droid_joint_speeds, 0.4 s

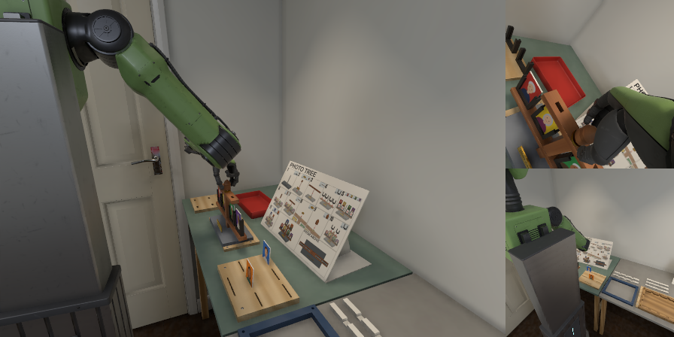R joints -15 40 110 -91 70, 339 -447 206, -18 -10 -98, 47 -88 0, 36, tips 15 21 124, 24 72 125, 6 72 125, -10 40 66. Torso joints 914. Base. Camera -659 -306 558, 93 -23 -28, -25 -97 -3

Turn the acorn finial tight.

[-0.45, 0.29, 0.15, 0.95, -1.04, 0.62, 0.000, 0.000, 0.000, 0.000, 0.000, 0.000, 0.000, 0.000, 0.000, 0.000, 0.000, 0.000, 0.000, 0.000, 0.000, 0.000]
